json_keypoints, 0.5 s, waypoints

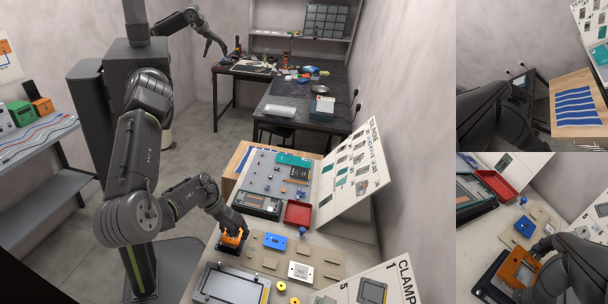R 269 -317 48, 2 -1 -100, 86 -50 2, 53, tips 14 7 104, 20 73 106, 6 73 105, -8 36 47, -18 35 43. L 338 439 396, 0 0 -100, -100 0 0, 81, tips 13 10 103, 18 -89 104, 3 -90 105, -11 -90 102, -24 -88 86. Base. Camera 137 -860 742, 17 81 -57, 98 -20 1
{"right": {"points": [267.3, -315.5, 168.2, 237.9, -298.5, 47.5, 300.8, -335.2, 49.0], "thumb": [13.5, 7.3, 104.2], "index": [20.5, 72.7, 105.6], "middle": [5.6, 72.7, 105.4], "ring": [-8.3, 35.9, 47.3], "little": [-18.4, 35.1, 42.9]}, "left": {"points": [338.7, 439.5, 516.2, 288.2, 439.3, 396.3, 388.8, 439.2, 396.1], "thumb": [12.6, 10.3, 103.3], "index": [17.7, -89.0, 104.3], "middle": [3.4, -89.5, 105.3], "ring": [-10.6, -90.1, 102.1], "little": [-23.7, -87.9, 85.8]}, "base": [0.0, 0.0, 0.000]}

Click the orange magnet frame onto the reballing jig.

{"right": {"points": [263.0, -312.6, 163.6, 239.4, -299.4, 43.1, 289.9, -328.2, 44.1], "thumb": [14.7, 26.4, 101.6], "index": [19.7, 62.6, 105.4], "middle": [5.3, 62.7, 104.1], "ring": [-8.4, 35.2, 47.0], "little": [-17.8, 34.3, 43.5]}, "base": [0.1, 0.0, 0.000]}
